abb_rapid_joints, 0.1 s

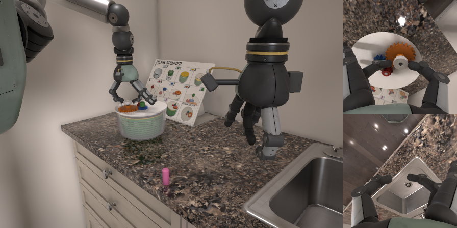R joints 120 -3 -119 75 -68 37 75, 564 41 200, -2 1 -100, -4 100 1, 30, tips 0 -25 129, 23 103 129, 0 22 131, -23 102 130. L joints 38 126 -54 129 -65 16 97, 240 548 148, 0 0 -100, -99 15 0, 32, tips 0 26 128, 23 -101 131, 0 -24 131, -23 -99 133. Torso joints 799. Base. Camera 436 -333 386, -3 95 -31, 100 3 -2
T_ROB_R: MoveAbsJ [119.8,-3.2,-119.0,74.9,-67.7,37.5,75.5], vmax, fine, tool0;
T_ROB_R: g_MoveTo 29.9;
T_ROB_R: Set_thumb [0.0,-25.2,129.4];
T_ROB_R: Set_index [23.0,102.5,129.0];
T_ROB_R: Set_middle [0.0,22.4,130.8];
T_ROB_R: Set_ring [-23.0,101.5,130.2];
T_ROB_L: MoveAbsJ [38.3,126.5,-53.7,128.6,-65.3,15.7,96.8], vmax, fine, tool0;
T_ROB_L: g_MoveTo 32.4;
T_ROB_L: Set_thumb [0.0,25.9,128.4];
T_ROB_L: Set_index [23.0,-100.9,130.8];
T_ROB_L: Set_middle [0.0,-24.2,130.7];
T_ROB_L: Set_ring [-23.0,-98.7,132.6];
Set_torso [798.8];
Set_base [0.0,0.0,0.0];

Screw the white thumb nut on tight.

T_ROB_R: g_MoveTo 30.6;
T_ROB_R: Set_thumb [0.0,-25.1,129.5];
T_ROB_R: Set_index [23.0,102.8,129.2];
T_ROB_R: Set_middle [0.0,22.6,130.9];
T_ROB_R: Set_ring [-23.0,103.0,128.8];
T_ROB_L: MoveAbsJ [38.5,126.7,-53.8,129.0,-65.0,15.2,97.0], vmax, fine, tool0;
T_ROB_L: g_MoveTo 32.3;
T_ROB_L: Set_thumb [0.0,26.3,128.6];
T_ROB_L: Set_index [23.0,-102.9,128.8];
T_ROB_L: Set_middle [0.0,-24.3,130.6];
T_ROB_L: Set_ring [-23.0,-103.2,128.2];
Set_base [0.0,0.1,0.0];
